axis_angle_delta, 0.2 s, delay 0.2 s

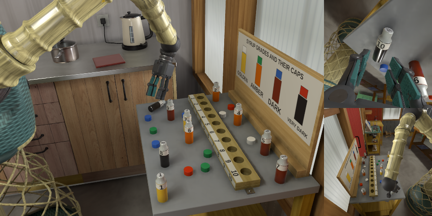R 680 -176 935, -48 -12 -87, 27 -96 -1, 46. Base. Camera 126 -1179 1497, 44 76 -49, 84 -53 -7

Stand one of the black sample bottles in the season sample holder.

position: 0.1 0.0 -2.5; rotation: 0.22 -0.98 0.03 0.1
base: 0.0 0.0 0.0
